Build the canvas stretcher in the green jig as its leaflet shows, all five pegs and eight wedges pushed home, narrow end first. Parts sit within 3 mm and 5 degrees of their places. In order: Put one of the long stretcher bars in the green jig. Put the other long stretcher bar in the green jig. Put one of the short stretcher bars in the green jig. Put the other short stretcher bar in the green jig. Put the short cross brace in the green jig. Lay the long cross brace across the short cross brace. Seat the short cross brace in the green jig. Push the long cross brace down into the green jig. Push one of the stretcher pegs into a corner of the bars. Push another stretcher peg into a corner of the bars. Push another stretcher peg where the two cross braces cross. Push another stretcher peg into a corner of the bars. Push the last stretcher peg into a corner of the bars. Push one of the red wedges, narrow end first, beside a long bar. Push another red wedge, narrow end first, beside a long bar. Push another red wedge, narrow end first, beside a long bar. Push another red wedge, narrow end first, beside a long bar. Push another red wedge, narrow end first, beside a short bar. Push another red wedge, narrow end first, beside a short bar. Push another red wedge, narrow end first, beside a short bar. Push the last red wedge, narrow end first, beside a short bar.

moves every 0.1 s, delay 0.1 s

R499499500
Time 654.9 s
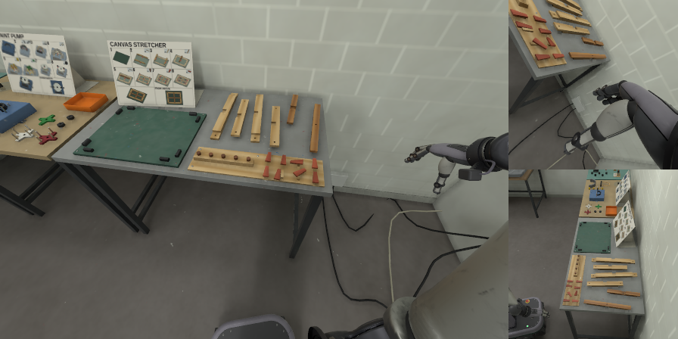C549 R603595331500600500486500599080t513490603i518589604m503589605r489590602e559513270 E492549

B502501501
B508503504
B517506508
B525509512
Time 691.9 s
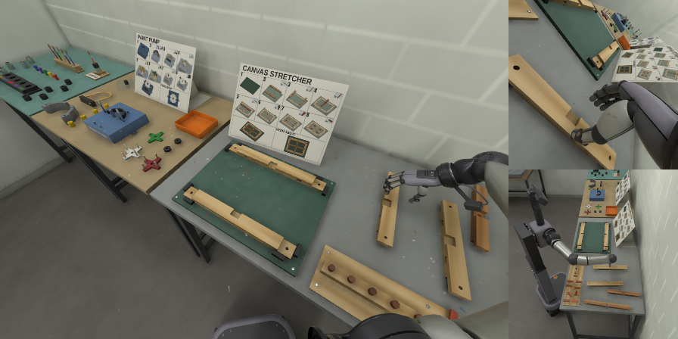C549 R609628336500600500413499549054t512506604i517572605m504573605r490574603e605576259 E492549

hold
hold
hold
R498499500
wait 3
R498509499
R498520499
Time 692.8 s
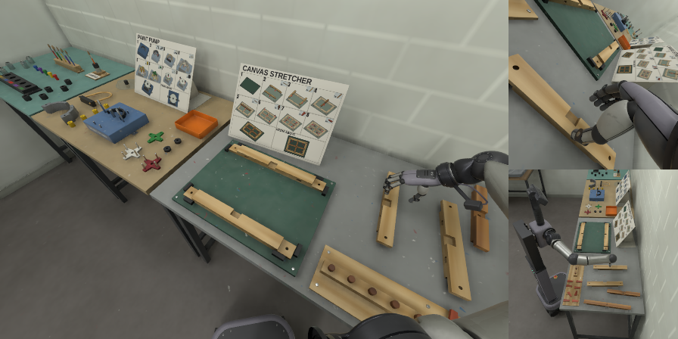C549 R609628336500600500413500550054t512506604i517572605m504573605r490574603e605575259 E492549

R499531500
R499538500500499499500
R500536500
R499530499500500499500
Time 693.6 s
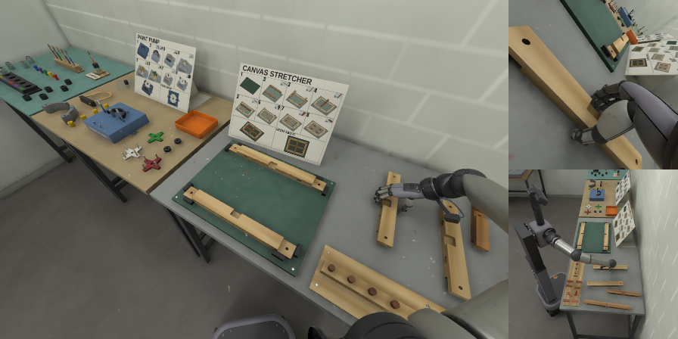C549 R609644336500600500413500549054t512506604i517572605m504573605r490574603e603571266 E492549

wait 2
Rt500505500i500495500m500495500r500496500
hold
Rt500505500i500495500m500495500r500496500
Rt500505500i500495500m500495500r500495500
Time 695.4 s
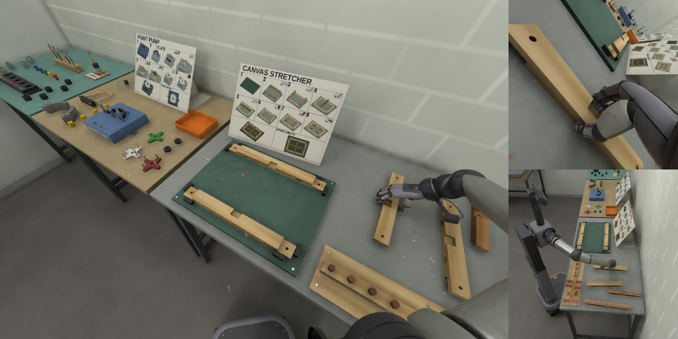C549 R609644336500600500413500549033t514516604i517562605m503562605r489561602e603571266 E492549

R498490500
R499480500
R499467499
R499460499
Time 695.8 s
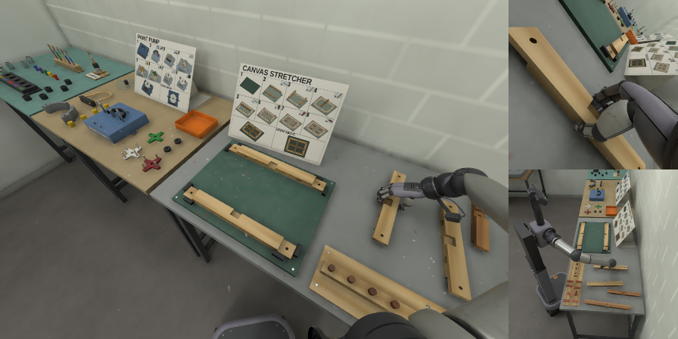C549 R609641336500600500413500549033t514516604i516562605m503562605r489561602e603571263 E492549

R498460499t501539484i501476493r501495499
R499468499
R499480499
hold
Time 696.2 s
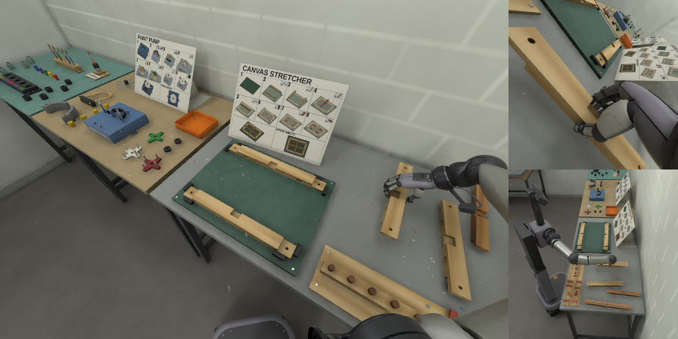C549 R609630336500600501413500549033t514516604i518562605m503562605r489561602e605574260 E492549

hold
hold
hold
R492499499
R484499498t501539484
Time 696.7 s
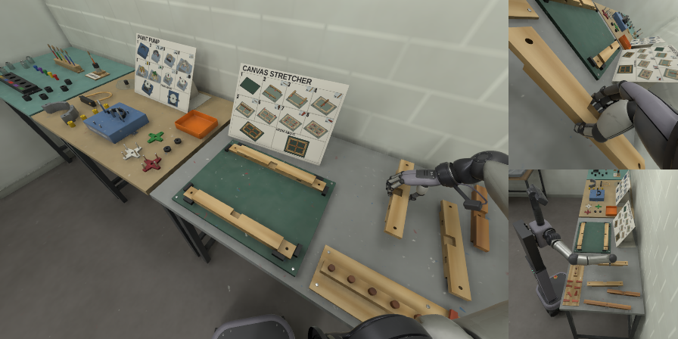C549 R609628336500600500413500549033t513515604i518562605m503562605r489561602e605576259 E492549

R468499496e502520485
R452498494499500500500e501524481
R435498491e501522481
R423497490e500520483
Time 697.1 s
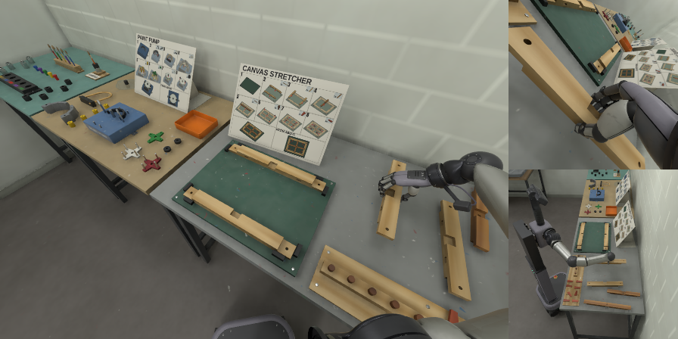C549 R601629335500600500413500549033t512515604i518561605m503562605r489562602e605581255 E492549

R416498490500500501500e500513487
R413498489500499501500e500505494
R412498489e500496503
R412498489499499502500e500487512
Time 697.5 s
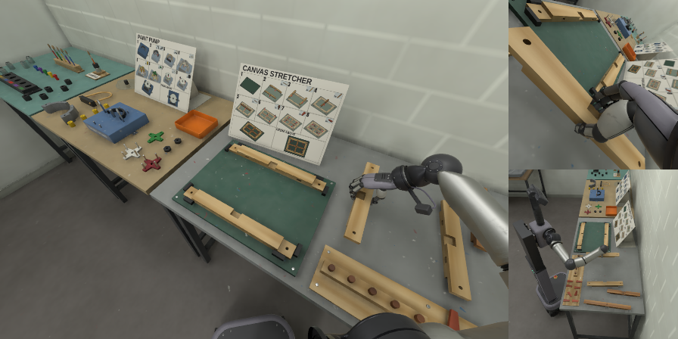C549 R573628332501600499413501549033t512515604i518561605m503562605r489562602e605585251 E492549

R415499489e500476519
R422500490
R437504491499500501500
R453509493
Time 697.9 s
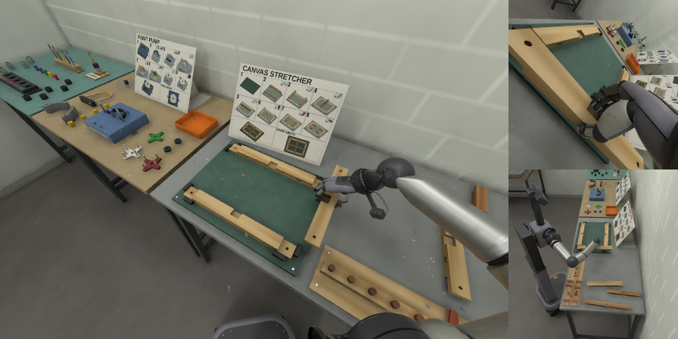C549 R547628329500600498413501548033t511515604i519562605m503562605r489562602e605576258 E492549

R471515495
R485518497
R494514499
hold
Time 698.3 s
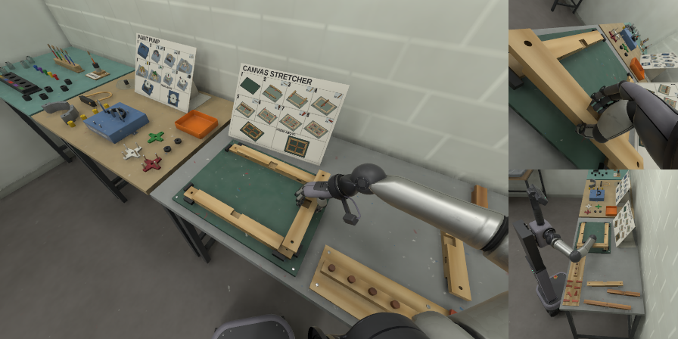C549 R538633328499600497413501548033t511515604i519562605m503562605r489562602e604570263 E492549

hold
hold
Rt505539484m501488497
hold
R499500499
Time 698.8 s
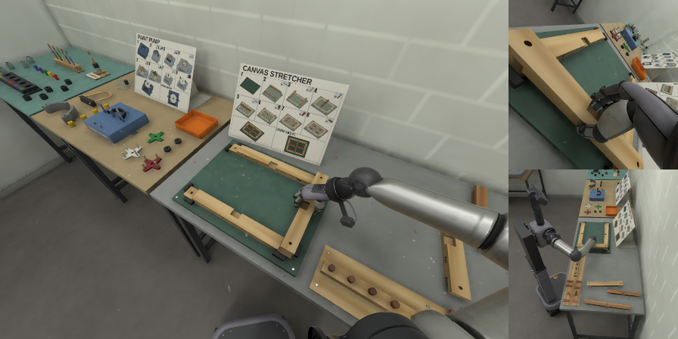C549 R538634328499600497413501548034t511515604i519562605m503562605r489562602e604570264 E492549

R499503499501501500500
R499506498501502501500
R499508498
R500509499
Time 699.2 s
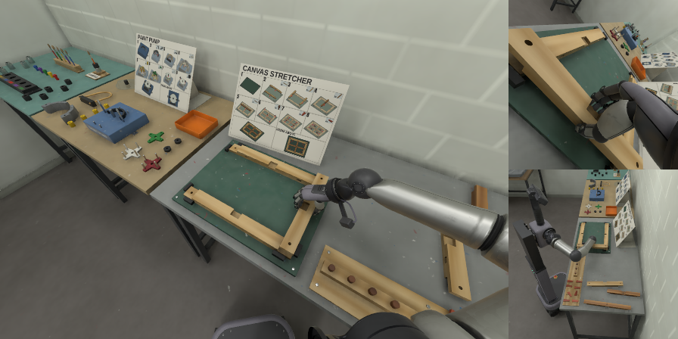C549 R538635328499600498413500549034t512515604i519562605m504562605r489562602e604570263 E492549

R500508499
R499506500
R499504500
R498504500
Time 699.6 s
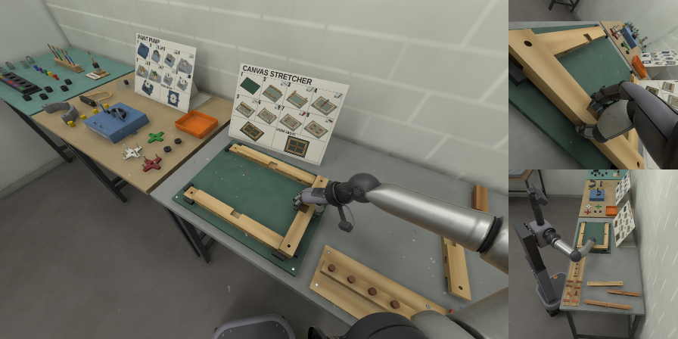C549 R538638327498600498413499550034t512515604i519562605m504562605r490562602e604570264 E492549

R498506500
R499507500
R499506500t506539484i498476492
R499505500
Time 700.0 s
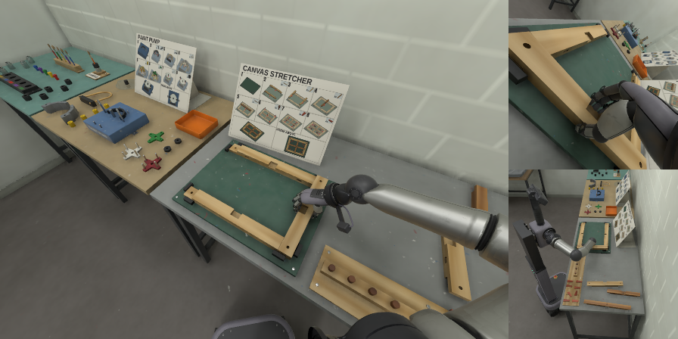C549 R538640328498600498413499550034t512516604i519562605m504562605r490562602e603569265 E492549

hold
hold
hold
hold
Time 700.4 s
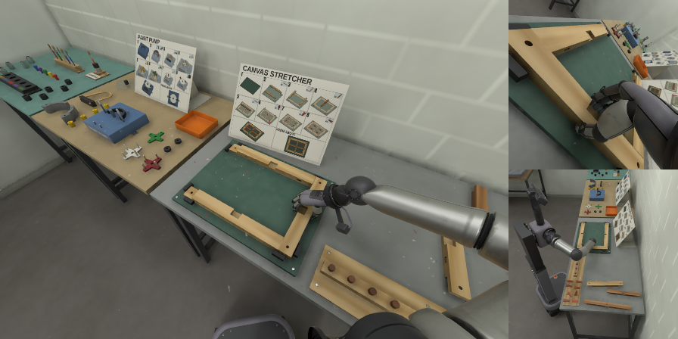C549 R538641328498600498413499550034t512515604i518562605m503562605r489562602e603569266 E492549

R499501500t503521495i499487497m500494499r500497500
Rt499500500i500499500m500499500r500499500
Rt500499500i500502500m500501500r500502500
Rt500498500i500503500m500503500r500503500
Rt501498500i500504500m500504500r500504500
Rt501492499i500507500m500508500r500508500
Rt501490500i500509500m500509500r500509500
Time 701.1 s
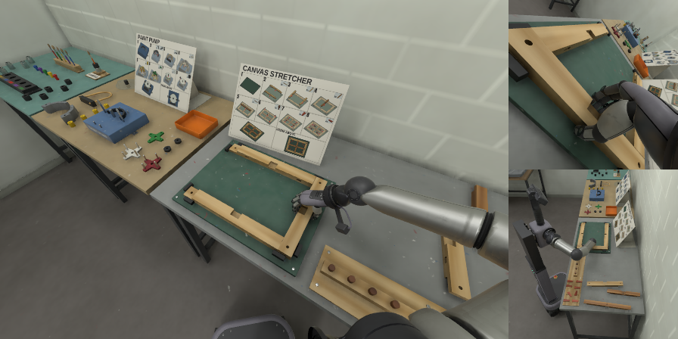C549 R538641328498600498413499550041t512512604i518566605m503566606r489565602e603569266 E492549

Rt500494500i500506500m500506500
hold
Rt500501500
R499496499
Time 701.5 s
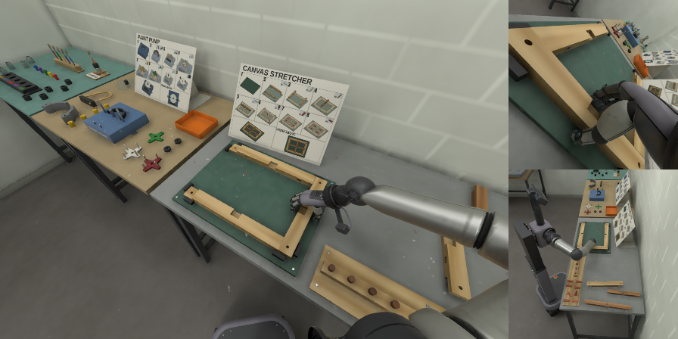C549 R538641328498600498413499550056t512504604i518573605m503573606r489573602e603569266 E492549

R499491499t500501500
R499483499
R499474500t500501500
R499469500
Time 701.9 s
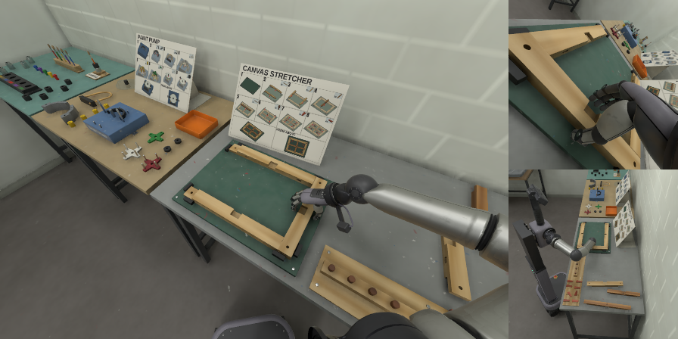C549 R538637328498600498413499550055t512505604i518573605m503573606r489573602e603570264 E492549

R499470500
R499476500
hold
hold
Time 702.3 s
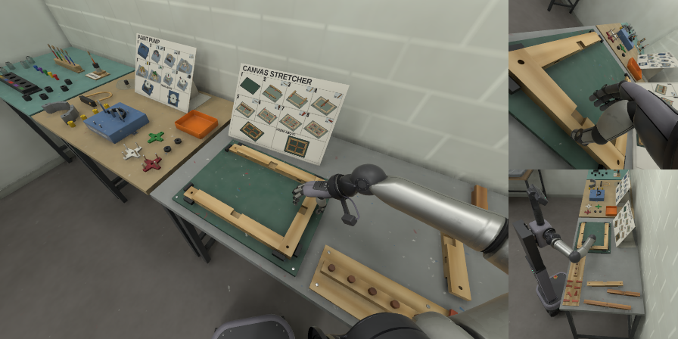C549 R538629328498600498413499550054t512506604i518573605m503573606r489573602e604572261 E492549

hold
hold
hold
R504499500500503500500
R511499500500508500500
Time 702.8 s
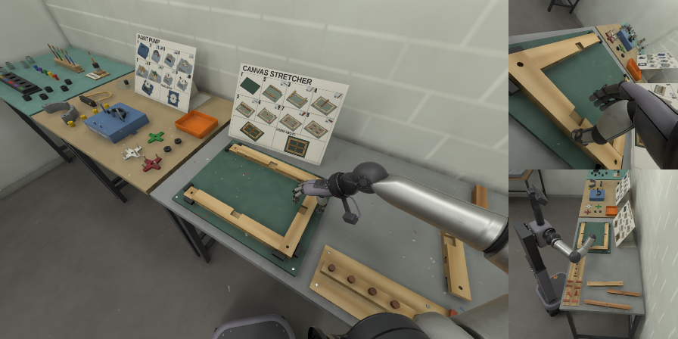C549 R538628328498600498413499550054t512506604i518573605m503573606r489573602e604572261 E492549

R527498501500518500500
R542499501501528499500
R559499501501540499500
R571500499500549499500e490560445
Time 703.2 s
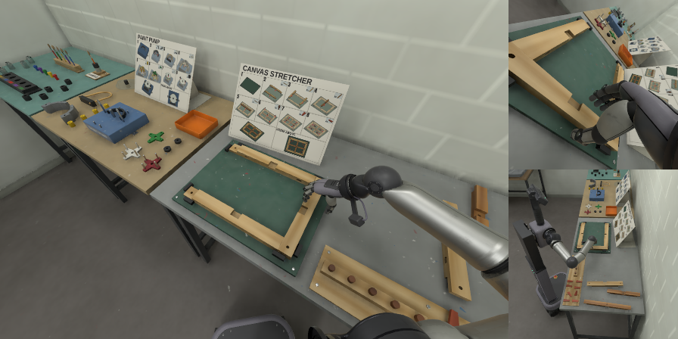C549 R547628328498600499425499566054t512506604i518573605m503573606r489573602e605582254 E492549

R577500496500555499500e486550449
R579500494500557499500e485538456
R577500491500558499500e486527464
R575499490500558499500e488519472
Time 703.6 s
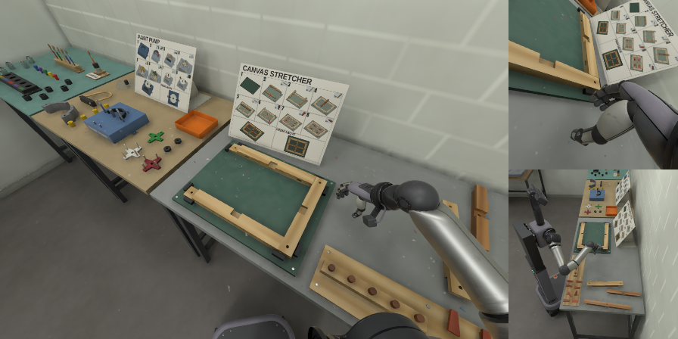C549 R570628328498600500473499596054t512506604i518573605m503573606r489573602e602599238 E492549

R573499488499557499500e490514480
R571499486499557499500e493510488
R568499485500557499500e495507494
R565499483500558498500e498504500
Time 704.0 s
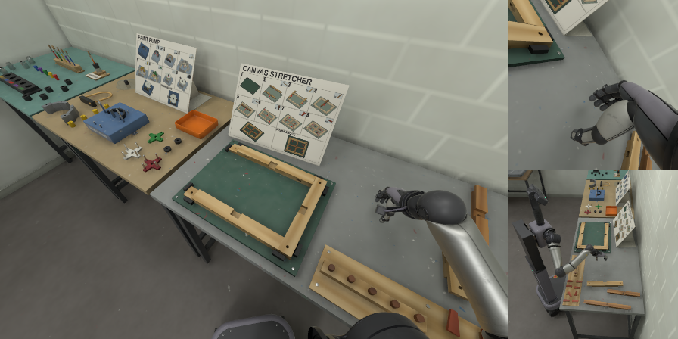C549 R596628323498600501542500591054t512506604i518573605m503573606r489573602e598605230 E492549

R563498482500558498500e500502506
R560498481500557499500e504495510
R558499480499557499500e511481511
R556499480499557499500e517466512
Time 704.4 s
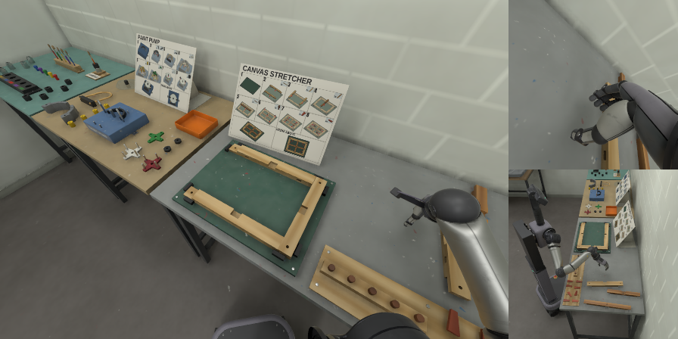C549 R616628317498600501587501549054t512506604i518573605m503573606r489573602e599605232 E492549

R555498479499557499500e520455515
R553497479499556498500e518454519
R548498480499553498500e513463522
R541498482500549498500e508475523
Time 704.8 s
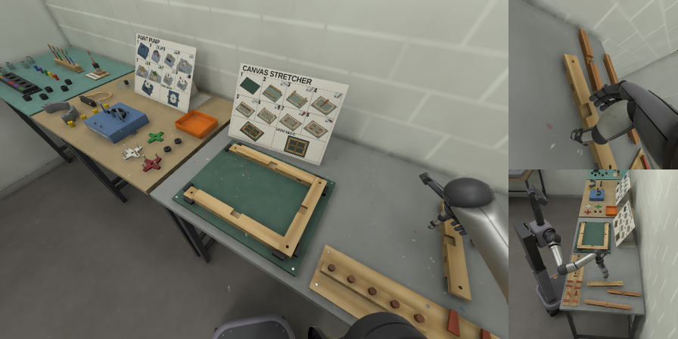C549 R633628310499600500599501490054t512506604i518573605m503573606r489573602e604591237 E492549

R531498485500539499500e505483520
R522498489500528499500e503489516
R512498493
hold
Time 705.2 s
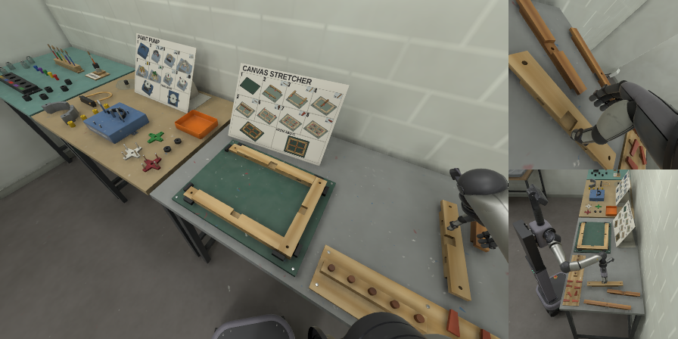C549 R641628306500600500590500457054t512506604i518573605m503573606r489573602e605588241 E492549

R501499499500503500500
hold
hold
hold
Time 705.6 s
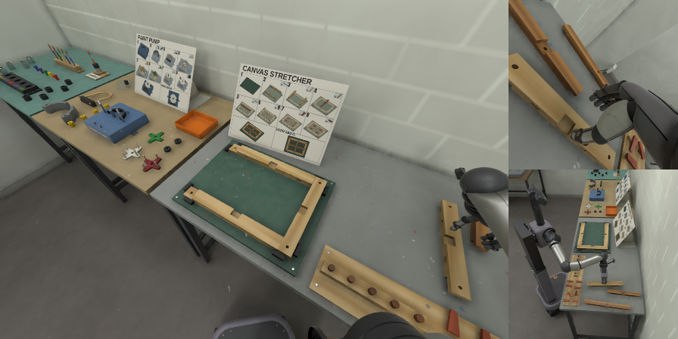C549 R642628306500600500588500453054t512506604i518573605m503573606r489573602e605587242 E492549

R499509500
R499520500
R499532501
R499538501499499500500
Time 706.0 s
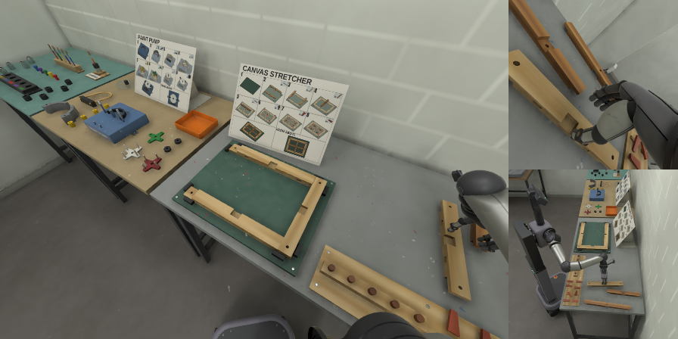C549 R642632306500600500588500453054t512506604i518573605m503573606r489573602e605587242 E492549

R499536501
R499530500
R499519499
hold
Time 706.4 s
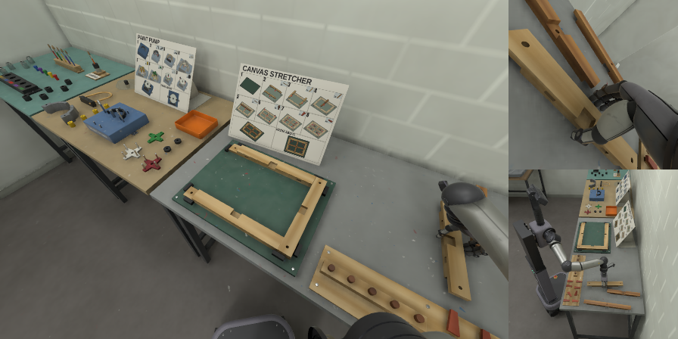C549 R642643306500600499589500454054t512506604i518573605m503573606r489573602e605587244 E492549

R499503500
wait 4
Rm500500499
R500500501
hold
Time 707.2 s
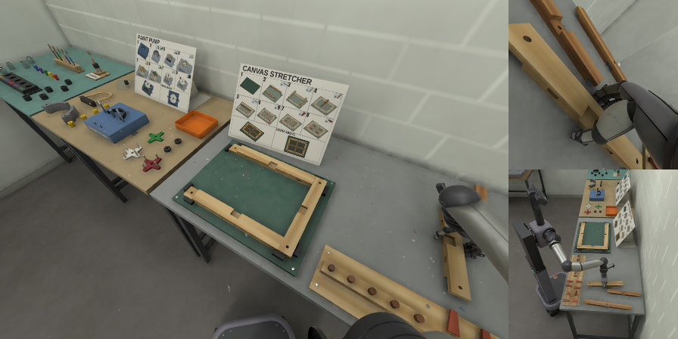C549 R642644306500600499589500454054t512506604i518573605m503573605r489573602e606586244 E492549

hold
Rm500500501
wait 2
Rt500506500i500495500m500495500r500495500
hold
Rm500495500
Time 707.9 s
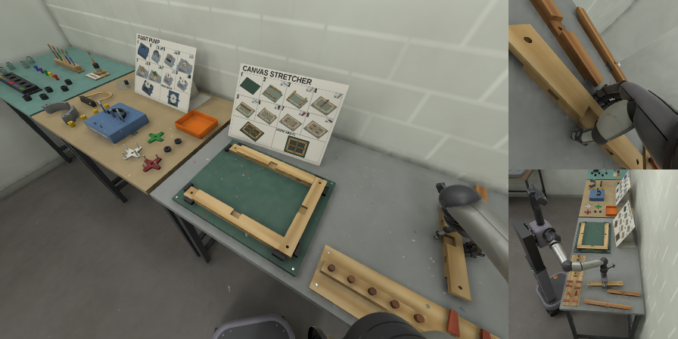C549 R642644307500600500589500454050t512508604i518571605m503571605r489571602e606586244 E492549

Rt500504500i500495500m500495500r500495500
Rt500504500i500495500m500495500r500495500
Rt500504500i500495500m500495500r500495500
Rt500504500i500495500m500495500r500495500
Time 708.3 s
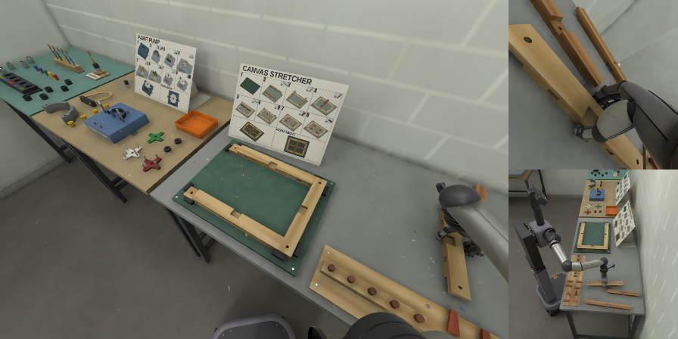C549 R642644307500600499589500454039t513513604i518566606m503565605r489565602e606586244 E492549

Rt500499500i500494500m500499500r500494500
Rt501500500i500499500r500499500
Rt501516497i499492498m500496499r500498499
Rt502532491i499485496m500491497r500496499
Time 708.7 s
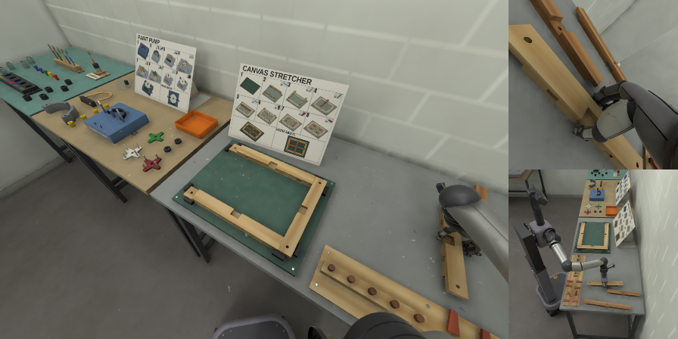C549 R642644307500600500589500454038t513512605i518563606m503563605r489562603e606586244 E492549

Rt504541484i499478493m500488496r501494499
hold
Rt503539484i500476493m501487496r501494499
hold
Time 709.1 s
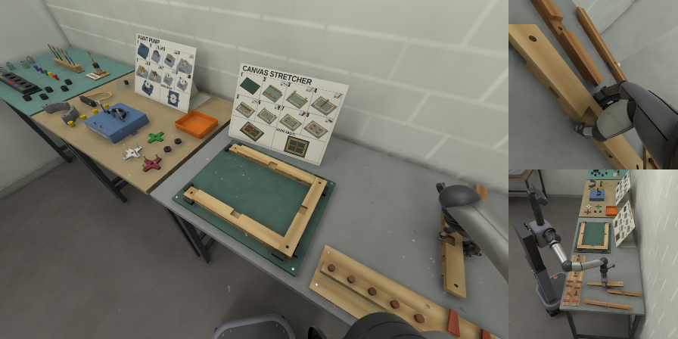C549 R642644307500600500589500454034t514516604i517563605m503562605r490562602e606586244 E492549

R499498500r500494498
R499494500
R499488500
R499480500
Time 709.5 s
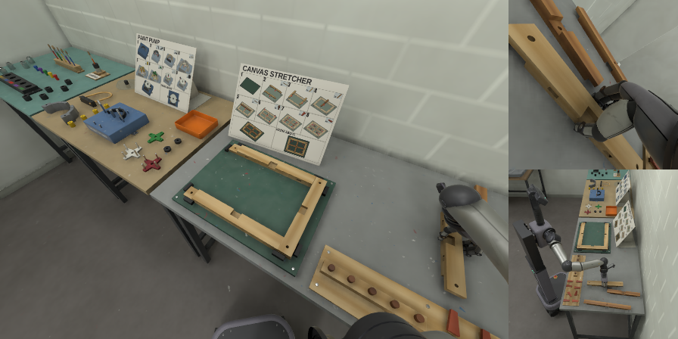C549 R642644306500600499589500454033t514516605i518562605m504562605r490561602e605586244 E492549

R499472500
R499466500
R499465500
R499469500
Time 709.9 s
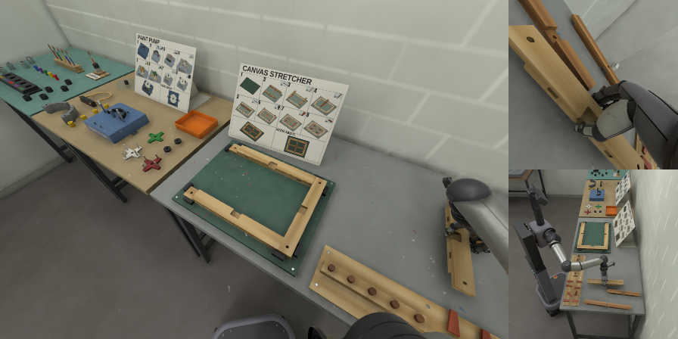C549 R642635307500600500589500454033t514516605i518562605m504562605r489561602e606586243 E492549

R498477500t501539483
R498486500
hold
hold
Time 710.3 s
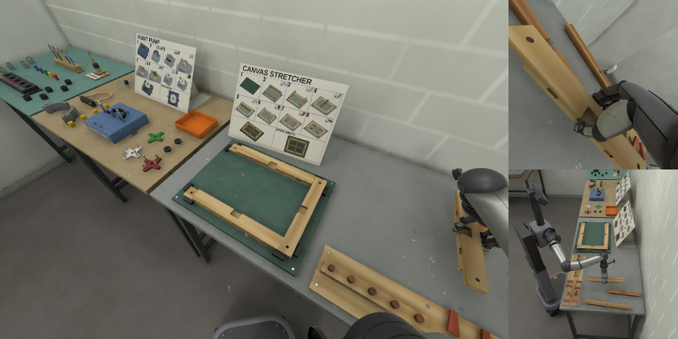C549 R642629307500600500589500454033t513516604i518562605m504562605r489562602e606586243 E492549

hold
R499498500
hold
R497498500500499499500
R494498502500497499500
R485498506500493500500
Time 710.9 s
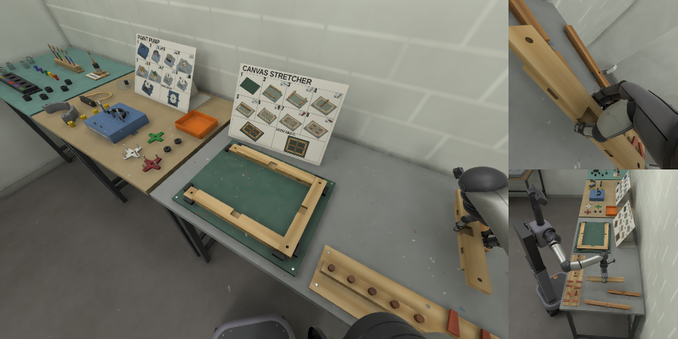C549 R642628307500600500589500454033t513516604i518562605m504562605r489562602e606586243 E492549

R473498512500486500500
R459499518500478500500e499505496
R446499523500471500500
R436499526500466500500
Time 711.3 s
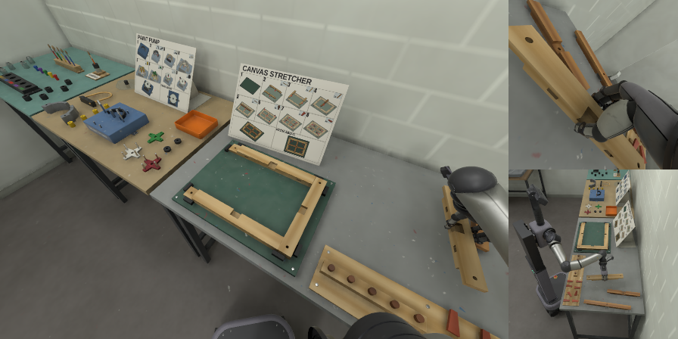C549 R633628310501600500595499469033t513516604i518562605m504562605r489562602e605587242 E492549

R431499528500464500500
R428500529500463501500
R426500530500463501500
R425500530500462501500
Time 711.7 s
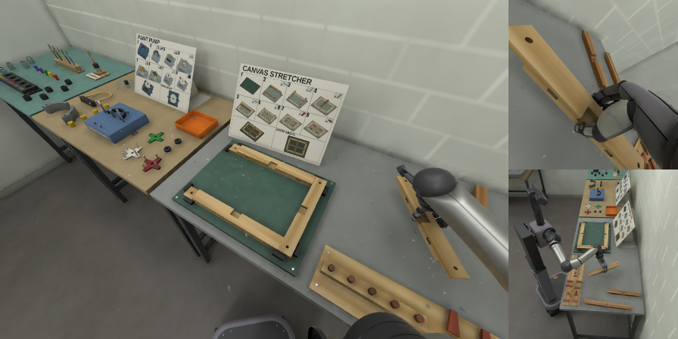C549 R615628318501600500600499503033t513516604i518562605m504562605r489562602e606586243 E492549

R424499530500462501500
R424499529500462501500
R423500529500462501500
R422500529500462501500
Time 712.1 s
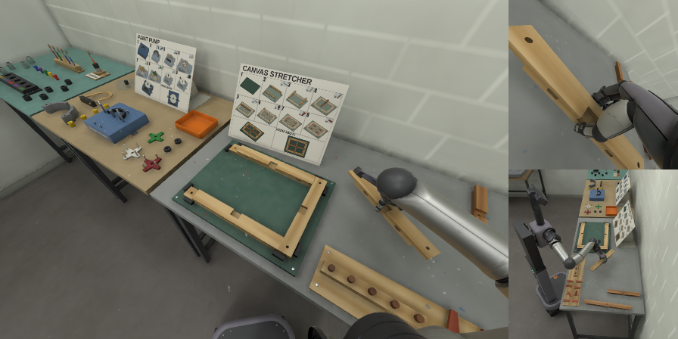C549 R592628328501600500590499543033t513516604i518562605m504562605r489562602e606581251 E492549

R421500530500462501500
R421500530500462500500
R420499530500462500500
R419499529500462501500
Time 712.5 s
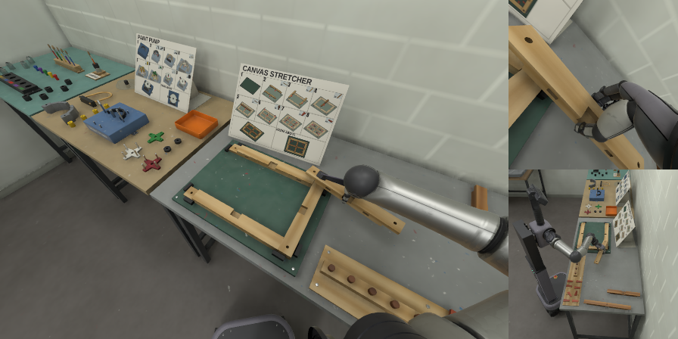C549 R565629339501600500562499579033t513516604i518562605m504562605r489562602e601568269 E492549

R419499529500462501500
R419500530500462501500r501495499
R419500530500462501500
R418499530500462501500e457485545
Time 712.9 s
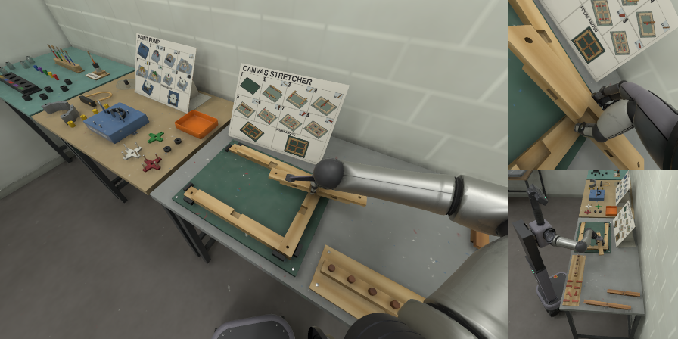C549 R540629348501600500525500597033t513516604i519562605m504562605r490562602e591559285 E492549

R418499529500462501500e455490542
R417499529500462501500e452495540
R418498529500462501500
R418498529500463501500
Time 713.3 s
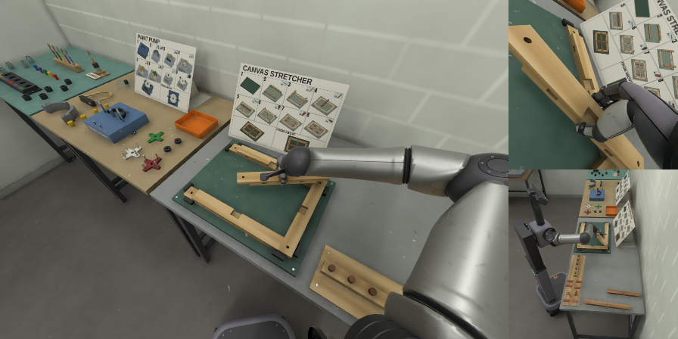C549 R515629357501600499483502599033t513516604i519562605m504562605r490562602e576556298 E492549

R418498529501463502500
R418498529501462502500e441514529
R418498529501462502500e440526526
R421497528501463501500e436535523
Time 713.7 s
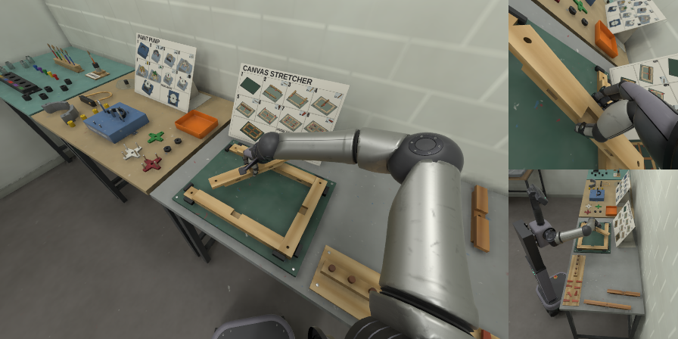C549 R490629366501600498445503584033t513516604i519562605m504562605r490562602e557559308 E492549

R425497526501465501500e432541518
R436500521501470502500
R451506515500477502500
R468512509500485502500
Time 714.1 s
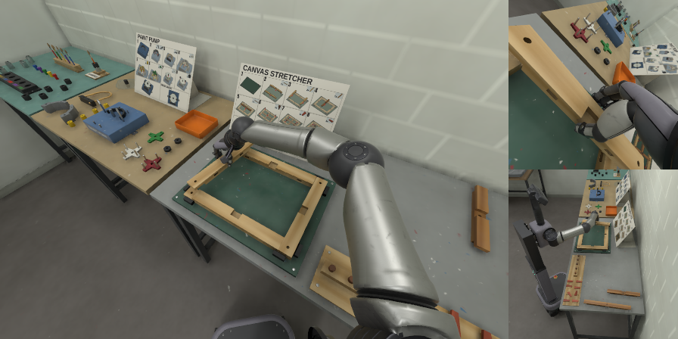C549 R468629374502600498419502558033t513516604i519562605m504562605r490562602e537571312 E492549

R482516504
R491516501501496501500
hold
hold
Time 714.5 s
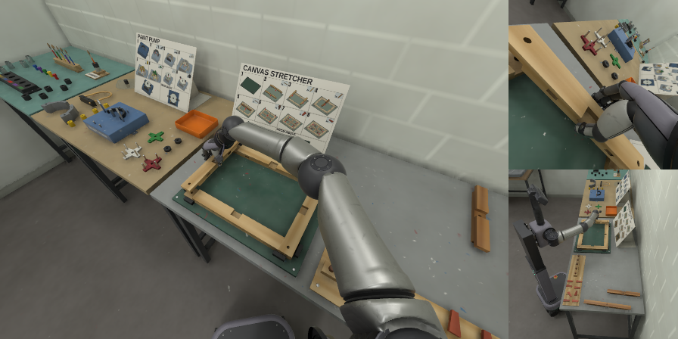C549 R462634376501600498413501550033t513516604i519562605m504562605r490562602e531577312 E492549

hold
hold
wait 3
R500499498
hold
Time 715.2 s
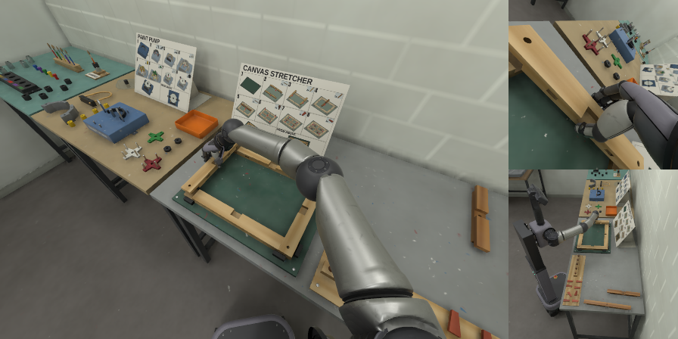C549 R461635376501600499413501550033t513516604i519562605m504562605r490562602e530577312 E492549

R500498498
hold
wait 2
R500502498500501500500
R500504497
